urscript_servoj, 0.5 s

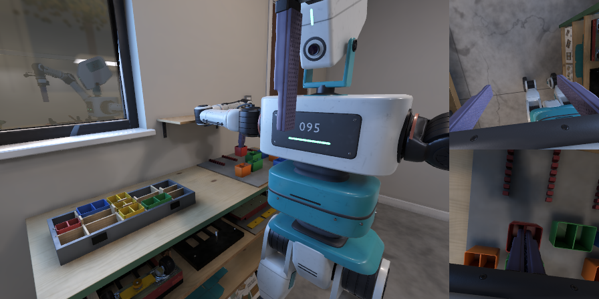R joints 92 94 82 91 -82 -97 -94, -294 -578 125, 0 -14 -99, -100 1 0, 2. L joints 152 22 -124 79 -36 100 -136, 414 150 413, 0 0 -100, 0 -100 0, 128. Torso joints 383. Base. Camera 633 196 443, -69 -68 -26, -70 72 -2
servoj([1.6089, 1.6492, 1.4249, 1.5831, -1.4275, -1.6863, -1.6379]) # right
rq_move(251) # right
servoj([2.6616, 0.3912, -2.1629, 1.3804, -0.6209, 1.7495, -2.3763]) # left
rq_move(0) # left
set_torso([0.383])
set_base([0.000, 0.000, 0.0000])

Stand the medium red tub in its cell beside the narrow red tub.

servoj([1.5762, 1.2931, 1.4123, 1.9775, -1.4947, -1.7295, -1.6770]) # right
rq_move(255) # right
servoj([2.6616, 0.3908, -2.1626, 1.3779, -0.6202, 1.7514, -2.3772]) # left
